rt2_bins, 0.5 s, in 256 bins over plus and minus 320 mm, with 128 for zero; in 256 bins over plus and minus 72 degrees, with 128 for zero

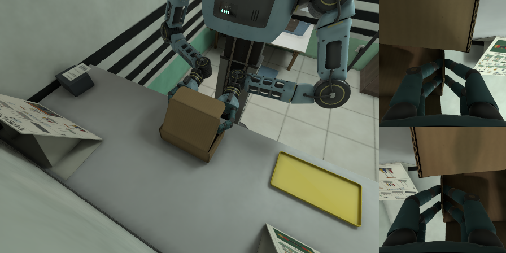R 423 -100 120, 98 -8 -19, 10 99 8, 0, tips 19 -8 130, 19 6 131, -19 7 130, -19 -6 131. L 427 86 120, 98 8 -19, -9 99 -8, 0, tips 18 8 130, 19 -5 130, -19 -6 130, -19 6 130. Base. Camera 793 179 653, -50 -28 -82, -48 88 -1

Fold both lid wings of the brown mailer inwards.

0 111 126 132 129 128 143 141 128 113 129 128 143 130 128 141 130 128 111 129 128 128 128 128 128 128 255 128 128 128 128 128 128 128 128 128 128 128 128 128 128 128
